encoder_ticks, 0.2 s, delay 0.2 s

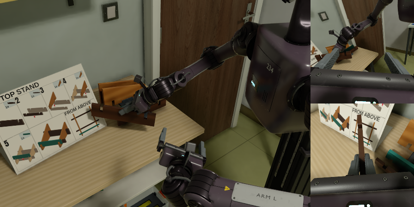R joints 16 49 -38 116 1 -68 -114, 577 -244 136, 78 -20 -59, -26 -97 -2, 12. L joints 76 71 -92 108 -24 65 -145, 409 108 279, -26 -96 -11, -90 29 -32, 110. Torso joints 740. Base. Camera 588 757 904, -12 -80 -59, -99 14 0
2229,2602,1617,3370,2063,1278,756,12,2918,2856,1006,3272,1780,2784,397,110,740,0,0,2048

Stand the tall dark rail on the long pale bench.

2459,2455,1370,3213,2195,1044,821,0,2917,2857,1007,3274,1780,2784,397,110,740,0,0,2048
